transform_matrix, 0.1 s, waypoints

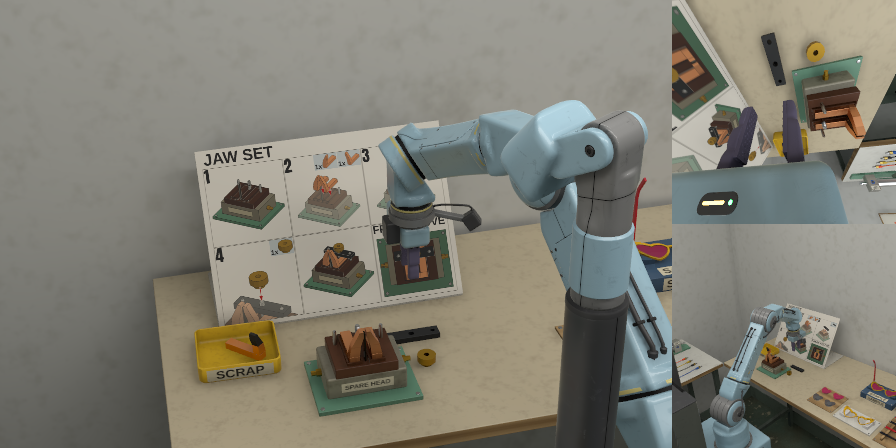R 626 165 963, -1 0 -100, -100 0 1, 32. Base. Camera -777 531 1877, 85 -15 -50, -20 -98 -4
matrix: 0.002 -1.000 -0.007 0.626 -1.000 -0.001 -0.001 0.165 0.001 0.007 -1.000 0.963; gripper: 0.032
base: 0.000 0.000 0.000

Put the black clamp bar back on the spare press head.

matrix: -0.001 -1.000 0.001 0.628 -1.000 0.001 0.000 0.164 0.000 -0.001 -1.000 0.879
